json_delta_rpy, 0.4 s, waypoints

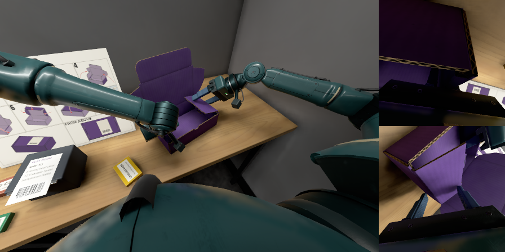R 502 -188 86, 35 72 -61, -26 69 67, 72. L 439 9 23, 54 17 -82, -30 95 0, 16. Base. Head -16 48. Camera 104 -22 399, 65 -19 -74, -28 -96 0

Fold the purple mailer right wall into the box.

{"right": {"position": {"x": 0.9, "y": 1.3, "z": -2.3}, "rotation": {"roll": -0.6, "pitch": -0.3, "yaw": 0.0}, "grip": 0.50}, "left": {"position": {"x": 1.0, "y": 0.6, "z": -8.2}, "rotation": {"roll": 0.4, "pitch": -1.3, "yaw": -0.5}, "grip": 0.14}, "base": {"forward": 0.0, "left": 0.1, "turn_left": 0.0}}
